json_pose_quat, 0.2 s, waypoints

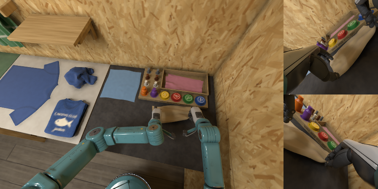R 701 -141 48, 16 6 -98, 91 37 17, 0, tips 14 36 126, 22 48 125, 5 48 125. L 608 30 45, 13 6 -99, -91 -38 -14, 50, tips 14 -15 124, 22 -80 127, 3 -80 127. Base. Camera 373 -38 781, 40 27 -88, 46 -89 -6
{"right": {"position": [0.701, -0.141, 0.048], "rotation": [0.053, 0.556, 0.827, 0.069], "gripper": 0.000, "thumb": [0.014, 0.036, 0.126], "index": [0.022, 0.048, 0.125], "middle": [0.005, 0.048, 0.125]}, "left": {"position": [0.608, 0.030, 0.045], "rotation": [0.062, -0.831, 0.552, -0.038], "gripper": 0.050, "thumb": [0.014, -0.015, 0.124], "index": [0.022, -0.080, 0.127], "middle": [0.003, -0.080, 0.127]}, "base": [0.000, 0.000, 0.000]}

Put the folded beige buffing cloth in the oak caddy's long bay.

{"right": {"position": [0.701, -0.140, 0.047], "gripper": 0.001, "thumb": [0.018, 0.069, 0.111], "index": [0.018, 0.029, 0.115], "middle": [0.005, 0.039, 0.120]}, "left": {"position": [0.607, 0.030, 0.040], "rotation": [0.052, -0.837, 0.544, -0.031], "gripper": 0.061, "thumb": [0.015, -0.009, 0.124], "index": [0.022, -0.085, 0.126], "middle": [0.004, -0.085, 0.126]}, "base": [0.001, 0.000, 0.000]}
